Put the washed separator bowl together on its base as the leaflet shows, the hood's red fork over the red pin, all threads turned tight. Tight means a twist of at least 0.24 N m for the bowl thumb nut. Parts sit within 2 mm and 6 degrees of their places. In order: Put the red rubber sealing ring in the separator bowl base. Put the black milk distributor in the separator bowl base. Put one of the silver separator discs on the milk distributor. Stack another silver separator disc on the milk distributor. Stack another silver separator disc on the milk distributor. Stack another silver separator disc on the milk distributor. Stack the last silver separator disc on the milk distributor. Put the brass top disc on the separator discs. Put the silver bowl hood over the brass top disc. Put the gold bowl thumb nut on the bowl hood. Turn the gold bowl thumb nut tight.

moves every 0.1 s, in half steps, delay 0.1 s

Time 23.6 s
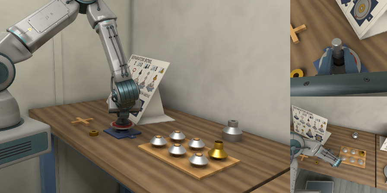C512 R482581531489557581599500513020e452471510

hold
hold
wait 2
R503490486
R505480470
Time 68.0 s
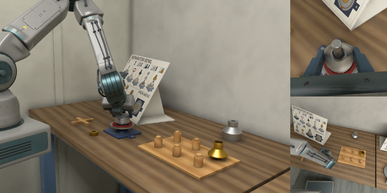C512 R483582530510568573599500486055e439469520

hold
hold
R500500500500500500515
hold
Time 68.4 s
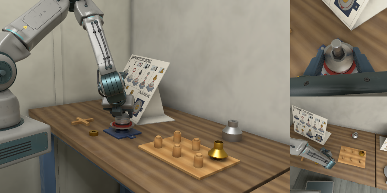C512 R483582530510568573599500486056e439469520

hold
hold
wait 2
R497490486e497496497
R499478468
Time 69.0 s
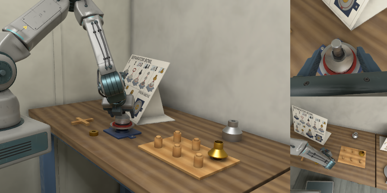C512 R483582530510568573599500486070e439468520

R509466443500504500500
R528464425500510500500
R556476419503518499500e538498463
R580492423503524499476e552520470
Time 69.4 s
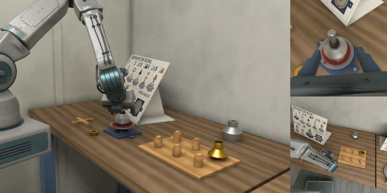C512 R485576520512568572599500483070e440465515

R595506429503526499500e559530473
R597506430504528500500e556532470
R598506428504528500500e554532469
R598506428503530499500e550530470
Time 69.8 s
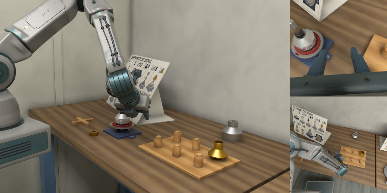C512 R505576503527566570593500464046e454471507

R597504430503528499500e546530468
R597504430503530499500e542530467
R598506428501530496500e541532466
R598504428501530496500e541532466
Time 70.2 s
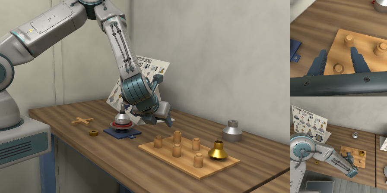C512 R522577490539564566585501448046e461476502

R596506427501528496500e539534465
R596504427503528497500e537534465
R593506430503528497500e532532465
R587504434501528498500e529532468
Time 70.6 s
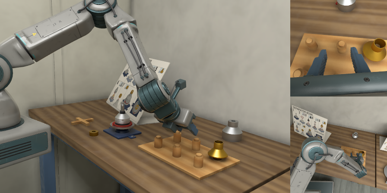C512 R542578475553562558574500432046e469483495

R568504449501522498500e522526476
R548502465501516498500
R525500484
hold
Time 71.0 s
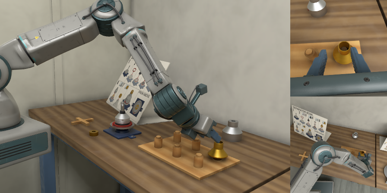C512 R556579464562561549562501421046e475489488

R500500500
hold
R500500500
R505502504
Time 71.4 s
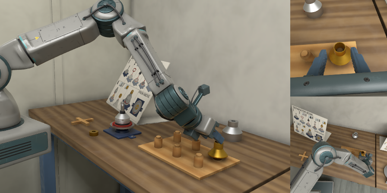C512 R557579464562561549561500421046e475489488

R512506509
R520516514
R527524519
R525528518
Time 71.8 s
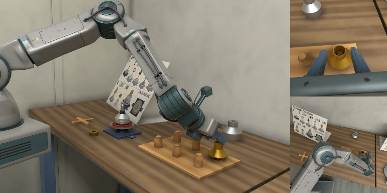C512 R560581466562561549562500421046e475490489

R515526512
R506520502
hold
R500502500
